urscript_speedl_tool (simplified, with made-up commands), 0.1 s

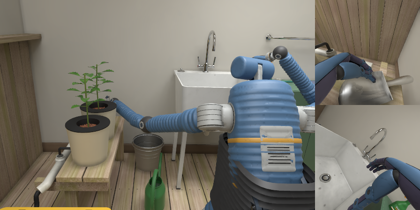R 685 295 1654, -20 92 34, -47 -40 79, 116, tips 15 -27 139, 23 111 142, 6 111 142, -11 112 137. L -510 767 1860, -45 74 49, 73 0 68, 0, tips 15 -35 144, 22 -49 142, 5 -47 142, -10 -43 137. Camera 1244, 1 33 95, 100 -3 0

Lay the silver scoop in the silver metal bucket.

right: speedl(in_tool([0.000, 0.000, 0.000, 0.00, 0.00, 0.00]), a=5)
right: rq_move(0)
right: set_thumb([0.000, 0.000, 0.000])
right: set_index([0.000, 0.000, 0.000])
right: set_middle([0.000, 0.000, 0.000])
right: set_ring([0.000, 0.000, 0.000])
left: speedl(in_tool([0.000, 0.000, 0.000, 0.00, 0.00, 0.00]), a=5)
left: rq_move(255)
left: set_thumb([0.000, 0.000, 0.000])
left: set_index([0.000, 0.000, 0.000])
left: set_middle([0.000, 0.000, 0.000])
left: set_ring([0.000, 0.000, 0.000])
